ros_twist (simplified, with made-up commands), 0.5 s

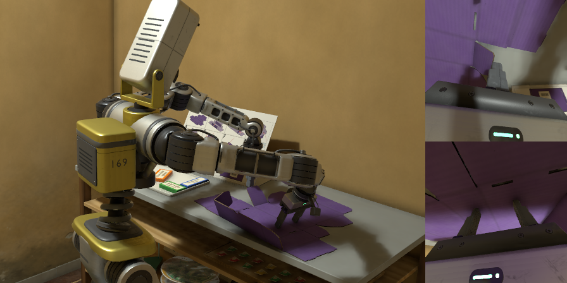R 513 -117 18, -3 42 -91, -100 -7 0, 69. L 542 124 66, 0 1 -100, -8 100 1, 0. Base. Camera -668 -1366 768, 55 79 -28, 83 -56 5

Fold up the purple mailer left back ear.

right_twist: {linear: {x: 0.000, y: 0.000, z: 0.000}, angular: {x: 0.00, y: 0.00, z: 0.00}}
right_gripper: {position: 0.069}
left_twist: {linear: {x: 0.011, y: -0.144, z: -0.008}, angular: {x: 0.00, y: 0.00, z: 0.00}}
left_gripper: {position: 0.000}
cmd_vel: {linear: {x: 0.000, y: 0.000}, angular: {z: -0.002}}
